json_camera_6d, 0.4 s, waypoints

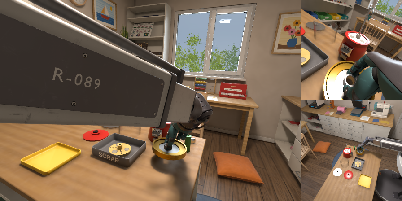R 69 172 605, -35 90 27, 17 -22 96, 25, tips 15 26 121, 24 65 123, 7 67 122, -8 29 64, -17 31 57. Base. Camera 380, 4 -97 -24
{"arm": {"position": [0.069, 0.172, 0.605], "rotation": [-0.922, -0.380, 0.079, 0.174, -0.223, 0.959], "gripper": 0.025, "thumb": [0.015, 0.026, 0.121], "index": [0.024, 0.065, 0.123], "middle": [0.007, 0.067, 0.122], "ring": [-0.008, 0.029, 0.064], "little": [-0.017, 0.031, 0.057]}, "base": [0.000, 0.000, 0.000]}

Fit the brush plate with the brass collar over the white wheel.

{"arm": {"position": [0.074, 0.019, 0.594], "rotation": [-0.931, -0.355, 0.087, 0.177, -0.229, 0.957], "gripper": 0.010, "thumb": [0.017, 0.045, 0.115], "index": [0.023, 0.056, 0.121], "middle": [0.006, 0.059, 0.119], "ring": [-0.008, 0.029, 0.063], "little": [-0.017, 0.031, 0.057]}, "base": [0.000, 0.000, 0.000]}
